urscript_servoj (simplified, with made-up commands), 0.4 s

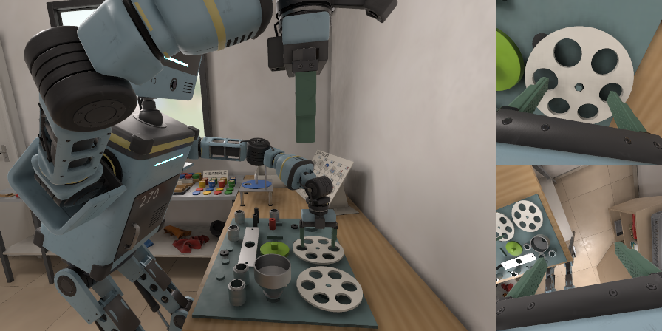R joints 155 34 -103 53 110 -115 20, 569 -348 494, 0 0 -100, 0 -100 0, 110. L joints 113 16 -108 59 -84 71 -43, 625 139 51, 0 0 -100, 100 8 0, 96. Torso joints 399. Base. Camera 563 -689 517, -21 96 -21, 98 20 -4
right: servoj([2.7013, 0.5969, -1.8004, 0.9284, 1.9195, -2.0039, 0.3458])
right: rq_move(0)
left: servoj([1.9691, 0.2760, -1.8891, 1.0294, -1.4576, 1.2422, -0.7447])
left: rq_move(33)
set_torso([0.399])
set_base([0.000, 0.000, 0.0000])

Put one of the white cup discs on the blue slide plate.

left: servoj([1.9455, 0.2667, -1.8928, 1.0066, -1.4663, 1.2237, -0.7538])
